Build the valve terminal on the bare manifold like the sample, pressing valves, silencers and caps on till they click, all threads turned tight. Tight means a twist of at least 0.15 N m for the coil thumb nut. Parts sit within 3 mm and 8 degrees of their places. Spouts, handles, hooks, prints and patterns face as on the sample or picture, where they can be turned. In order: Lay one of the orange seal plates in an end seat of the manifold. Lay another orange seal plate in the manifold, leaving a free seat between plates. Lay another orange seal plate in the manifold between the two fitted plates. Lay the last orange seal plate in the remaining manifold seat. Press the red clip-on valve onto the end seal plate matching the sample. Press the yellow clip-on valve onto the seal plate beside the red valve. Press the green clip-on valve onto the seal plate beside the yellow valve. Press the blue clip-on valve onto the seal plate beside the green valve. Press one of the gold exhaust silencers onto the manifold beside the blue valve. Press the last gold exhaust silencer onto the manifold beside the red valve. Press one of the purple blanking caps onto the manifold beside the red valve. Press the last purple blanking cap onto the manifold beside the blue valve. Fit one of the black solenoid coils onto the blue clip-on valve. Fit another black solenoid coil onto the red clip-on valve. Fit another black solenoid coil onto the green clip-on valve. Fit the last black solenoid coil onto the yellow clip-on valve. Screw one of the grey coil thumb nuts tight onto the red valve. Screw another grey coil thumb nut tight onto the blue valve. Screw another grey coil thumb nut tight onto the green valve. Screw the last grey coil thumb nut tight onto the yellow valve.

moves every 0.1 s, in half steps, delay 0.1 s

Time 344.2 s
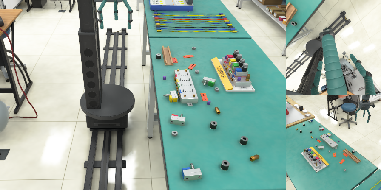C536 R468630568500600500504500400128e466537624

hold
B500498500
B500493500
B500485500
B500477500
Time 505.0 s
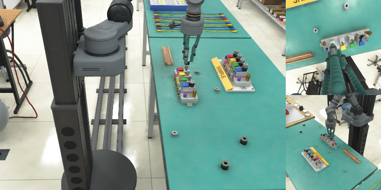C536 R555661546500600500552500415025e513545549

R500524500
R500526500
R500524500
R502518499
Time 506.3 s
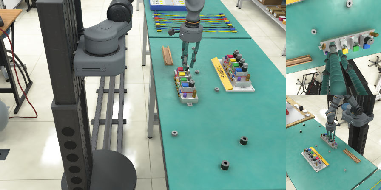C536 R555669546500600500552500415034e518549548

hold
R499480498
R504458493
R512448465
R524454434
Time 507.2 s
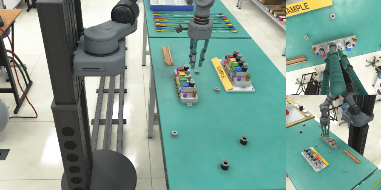C536 R562659527500600500552500415034e519545538

R543518385e546528430
R545520384
R543522385
R543522387498498499500
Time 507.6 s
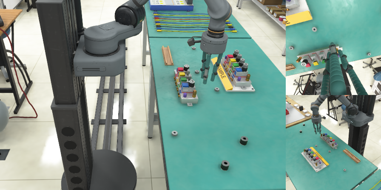C536 R572662502499600500552501415034e530552522

R544522389
R544524389
R543526387
R543526385
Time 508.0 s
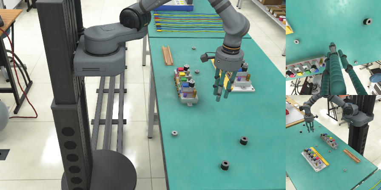C536 R581667478499600500553500415034e540560504

R542526389
R540526396
R537526407
R532524419
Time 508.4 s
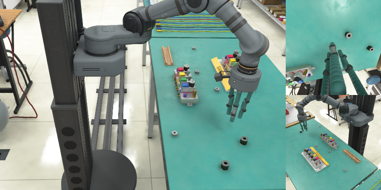C536 R590673454499600500553501415034e548572486

R525522438
R519522452
R515522473
R508518485
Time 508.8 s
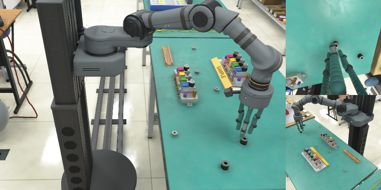C536 R595678439499600500553500415034e552583473

R503510497
hold
R500500500
hold
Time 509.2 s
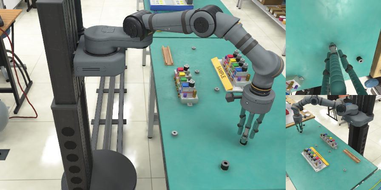C536 R596681437500600500553500415034e553585472

hold
R502506499
R502512499502500501500
R500516500
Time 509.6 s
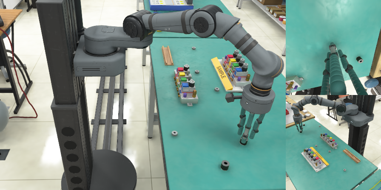C536 R596681437500600499553499415034e553586472

R499514498
hold
hold
hold
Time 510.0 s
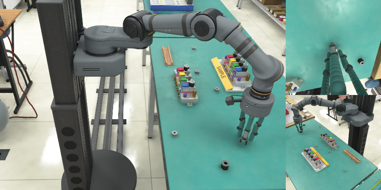C536 R596684437499600501553501415034e553588470

hold
R502500499500500500486
hold
R500500500
hold
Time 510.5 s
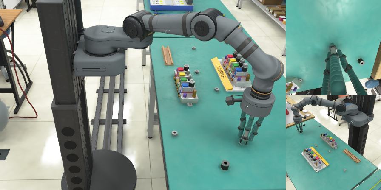C536 R596684437499600501553501415026e553588470

hold
R500500500500500500494
hold
hold
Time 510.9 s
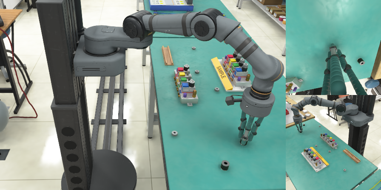C536 R596684437499600501553501415024e553588470

R494486514
R486472531
R474462558e483448555
R461460579
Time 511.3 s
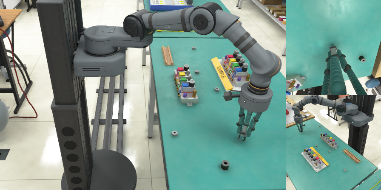C536 R594680441500600501553500415024e552583473

R454460597
R450458605
R447460610
R447460610
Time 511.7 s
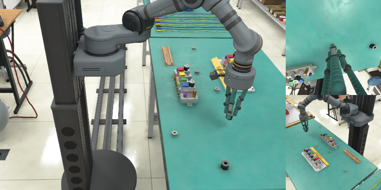C536 R584671462501600500553500415024e545568491

R446460610
R446462612
R448464612
R447464610
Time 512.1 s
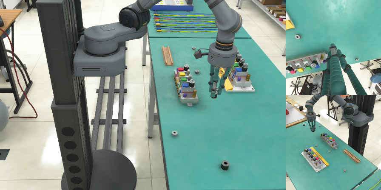C536 R573663486501600500553500415024e534555509

R447466610
R451468607
R454476597501500502500
R459484585
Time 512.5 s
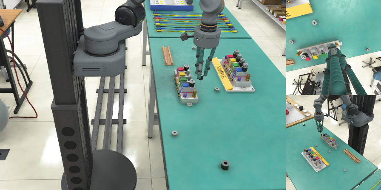C536 R562656509500600500553500415024e521546527

R468500566
R477514549
R490522528
R497522509
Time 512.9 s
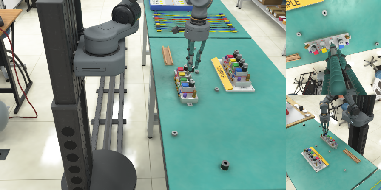C536 R556657522500600500553500415024e514543536

R499514502
R500504500
hold
hold
R501502498
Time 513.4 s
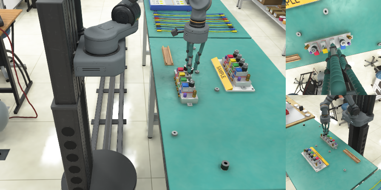C536 R555659523500600500553500415024e515544536

R503504497
R501508498e501508502
R500512500
R498518501
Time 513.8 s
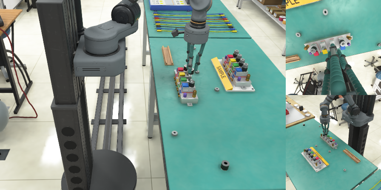C536 R556660522500600500553500415024e516545536

R500522500499500498500
R502526499
R500526500
R500524500
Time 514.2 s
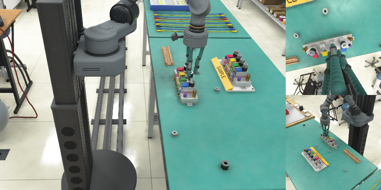C536 R556665522500600500553500415024e518547536

R500520500
hold
R500502500
hold
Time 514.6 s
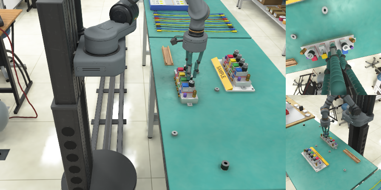C536 R556669522500600500553500415024e521549535

hold
R500500500500500500510
hold
hold
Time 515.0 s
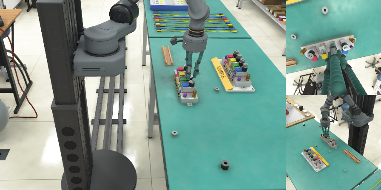C536 R556669522500600500553500415028e521549535

hold
hold
hold
R501478498
R502458491
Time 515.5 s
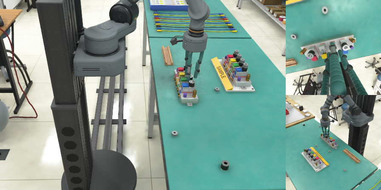C536 R556668522500600500553500415034e520549535

R504450463501500502500
R508456431
R516474399
R517496382499500502500
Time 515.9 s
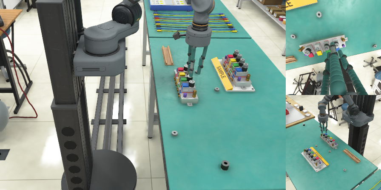C536 R557658512500600500553500415034e517545532

R515510376
R516516378499500502500
R516518378499500502500
R516520378499500502500
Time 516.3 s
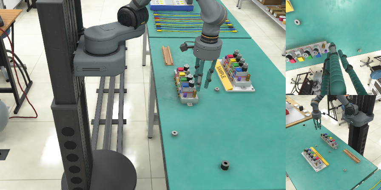C536 R561661486498600500553501415034e524548515

R514522379
R516522378498500501500e527542417
R516522380498500501500
R516524380498500501500
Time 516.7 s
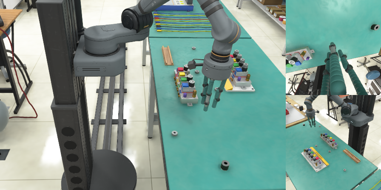C536 R564665459496600500553502415034e532556496

R516526380498500501500
R516526380
R515526383498500501500
R515526389
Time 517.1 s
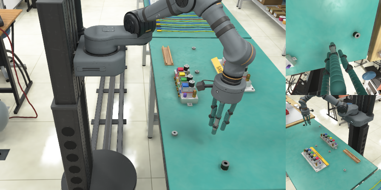C536 R567671434494600500553503415034e538567476

R514526402
R514524414498500499500
R511522432
R510520449498500499500
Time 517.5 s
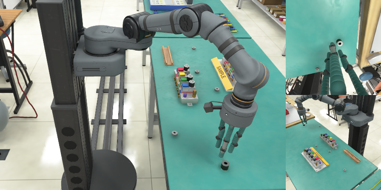C536 R570676413493600500553503415034e540579458

R505520469
R504518486
R503512495
hold
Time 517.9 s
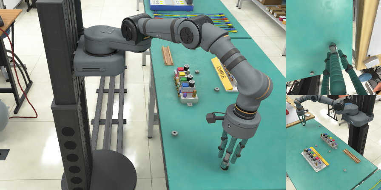C536 R571680407493600499553503415034e541586451

hold
hold
R502506499501500496500
R502512501502500491500
R500514500502500493500
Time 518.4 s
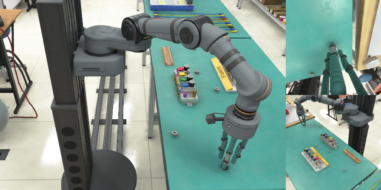C536 R571681407495600499553502415034e540587451

R500510500
R502506499
hold
hold
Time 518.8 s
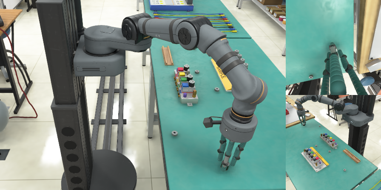C536 R571683407498600500553501415034e540587451

hold
R500502500500500500485
hold
R500500500
hold
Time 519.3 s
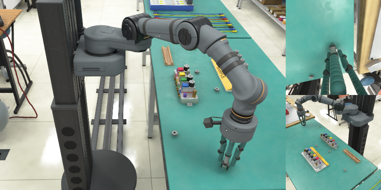C536 R571684407498600500553501415031e540587451

hold
hold
hold
hold
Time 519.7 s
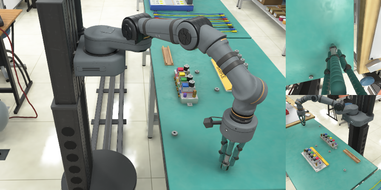C536 R571683407498600500553501415024e540587451

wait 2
R500482506
R497462518
R494454548e495452547
R490456576e494444571
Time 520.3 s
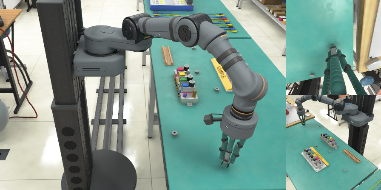C536 R571680409498600500553501415024e539584453

R489460602
R486464613
R483470618
R484472620
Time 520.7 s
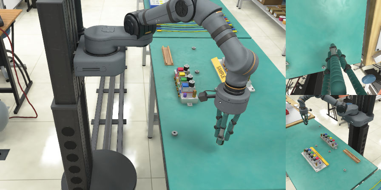C536 R569671428499600499553500415024e537570470

R486474619
R486474619
R484476622
R484476622
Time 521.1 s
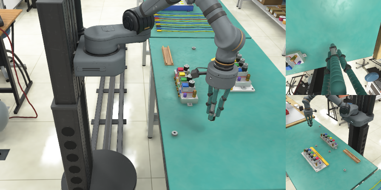C536 R565665454499600499553500415024e533558490

R486476619
R486478619
R484478620
R484480622502500499500e463478586
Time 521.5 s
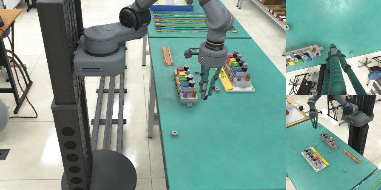C536 R562660479498600499553500415024e527550509

R486480619
R484480620
R487484615
R488488612
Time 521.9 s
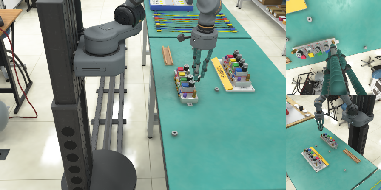C536 R559655505499600499553500415024e518545527

R487492602
R489498587
R491508567
R496518549
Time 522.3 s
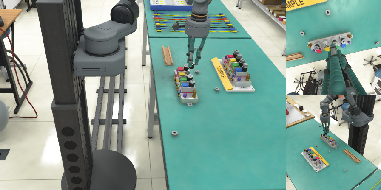C536 R556654527499600499553500415024e512543540

R497524526
R498522509
R500512500
R500504500
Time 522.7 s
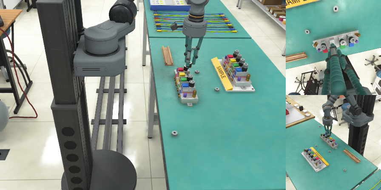C536 R555658534498600500553501415024e514544543

hold
R500500500
hold
R501502498501500502500
R501504498
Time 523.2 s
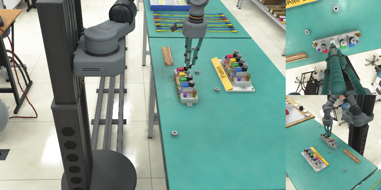C536 R555659534499600500553501415024e514544543

R502510499499500502500
R500516500
R500520500
R500522500
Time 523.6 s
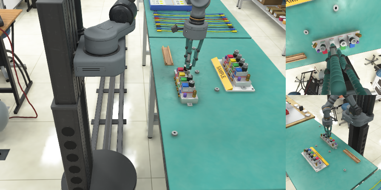C536 R556661534497600499553501415024e516546542

R500524500
R500526500
R500524500
R500518500
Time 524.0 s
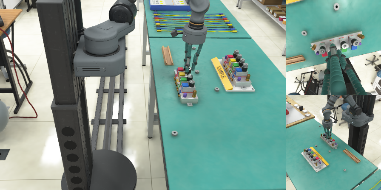C536 R555666534497600499553501415024e520548542

R500510500
hold
hold
R500500500500500500510
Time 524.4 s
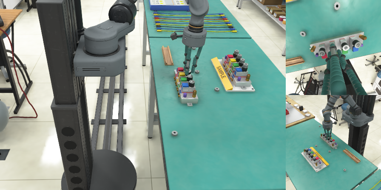C536 R555669534497600499553501415024e521549542

hold
hold
hold
hold
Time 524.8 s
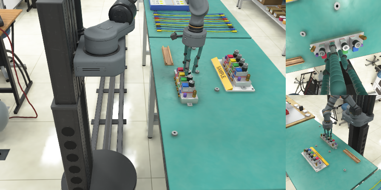C536 R555669534497600499553501415034e521549542

hold
R501482502500500500497
R504464507500494500500
R513458523502476499500
R525464541502456501500
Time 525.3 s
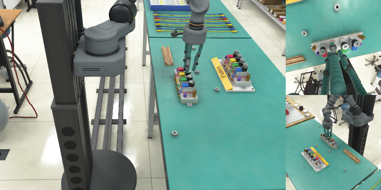C536 R556665535497600499554501416031e519547542

R536478558502440501500
R541490567502432501500
R543502573502428499500e526520536
R542512571502428499500e530526537
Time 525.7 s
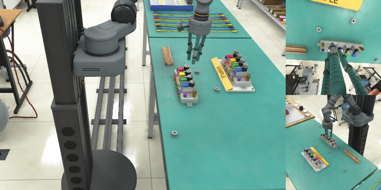C536 R563660546496600500583503445031e520547548

R539528566504432499500
R536546556504440499500
R526562538502460499500
R513570521502478499500
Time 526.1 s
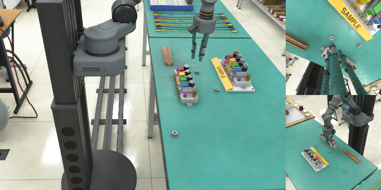C536 R571665560496600499600504492031e529554555

R505564509
R502554501501498498500
R501540498
R499528498
